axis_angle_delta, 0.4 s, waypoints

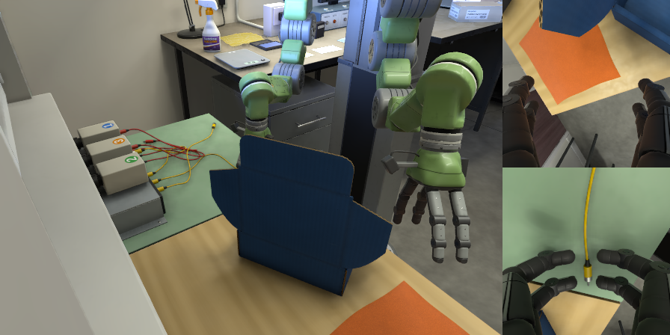R 371 17 26, 1 0 -100, -94 -33 0, 24, tips 18 -20 131, 18 20 130, -18 19 130, -18 -20 130. L 350 519 174, 22 26 -94, -48 -81 -34, 126, tips 18 74 147, 18 -74 147, -18 -74 147, -18 74 147. Base. Camera 838 744 619, -44 -71 -55, -84 54 -2

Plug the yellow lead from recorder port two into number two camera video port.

right position: -0.2 0.1 -1.2; rotation: 0.06 0.32 0.95 1.1; gripper: 2.4; thumb: 0.0 0.0 -0.1; index: 0.0 0.0 0.0; middle: 0.0 0.0 0.0; ring: 0.0 0.0 0.0
left position: 0.0 0.0 0.0
base: 0.0 0.0 0.0
